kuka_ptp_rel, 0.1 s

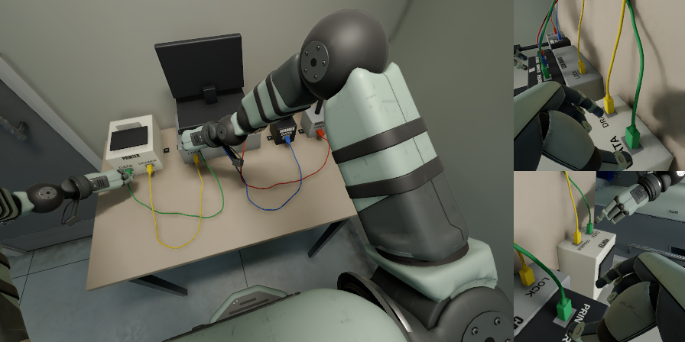R joints 127 -4 18 97 -19 16 -95, 593 22 167, 72 -2 -70, 0 100 -3, 32, tips 12 8 104, 12 70 105, 5 36 62, -8 34 55. L joints 105 19 -23 75 -68 4 -113, 601 279 76, 73 -2 -69, 5 100 3, 33, tips 13 -8 104, 13 -70 105, 5 -37 62, -8 -34 55. Torso joints 764. Base. Head -17 56. Camera 125 -19 665, 53 -17 -83, -29 -96 0

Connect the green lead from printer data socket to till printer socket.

R: PTP_REL {A1 3.93, A2 0.94, A3 0.77, A4 5.15, A5 0.56, A6 1.24, A7 0.22}
R: GRIP(32.6)
L: PTP_REL {A1 3.97, A2 1.42, A3 -1.23, A4 5.71, A5 -0.34, A6 -1.83, A7 -3.87}
L: GRIP(32.9)
